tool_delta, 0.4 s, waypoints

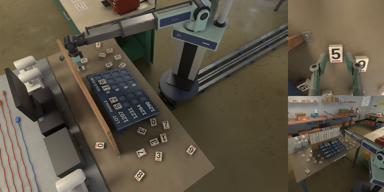R -472 1063 915, 0 100 0, -37 0 93, 46. Base. Camera 1100, 0 85 53, 100 0 0

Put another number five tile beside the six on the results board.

R500500514 B500500500
